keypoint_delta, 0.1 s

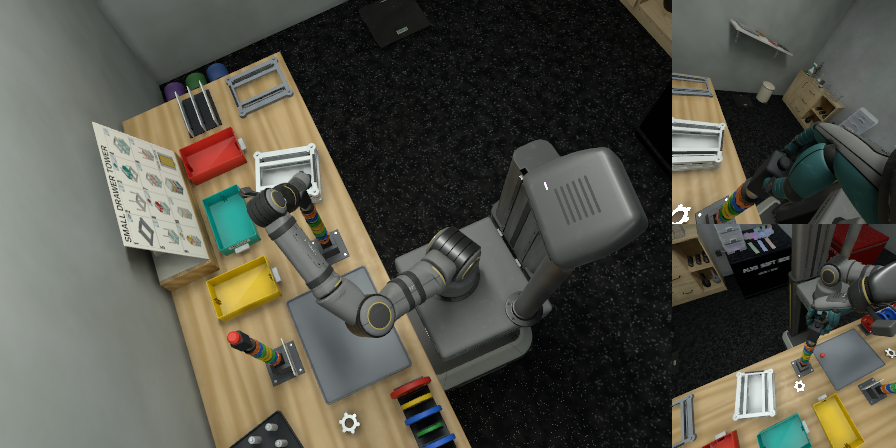R -264 1110 539, -16 98 13, 60 0 80, 15, tips 13 19 104, 14 56 106, 6 38 53. Base. Camera 2268, -15 92 37, 99 16 0

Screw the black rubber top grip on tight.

R496499496515500521502501492t503516496i501484495m500500500 B500500500
